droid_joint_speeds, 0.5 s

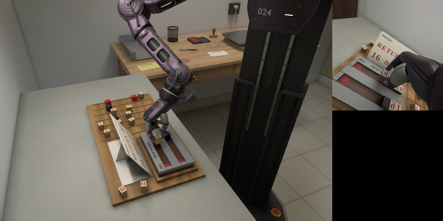R joints 54 57 -112 119 1 -73 137, 381 -216 88, 12 17 -98, 82 -58 0, 8, tips 14 24 104, 13 51 105, 6 38 52, -8 36 47, -18 35 43. Torso joints 821. Base. Camera 874 130 591, -70 -44 -56, -54 84 0

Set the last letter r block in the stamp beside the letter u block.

[-0.11, -0.05, 0.01, -0.17, -0.09, 0.10, 0.06, 1.00, 0.000, 0.000, 0.000, 0.000, 0.000, 0.000, 0.000, 0.000, 0.000, 0.000, 0.000, 0.000, 0.000, 0.000, 0.000, 0.000, 0.000, 0.000, 0.000]
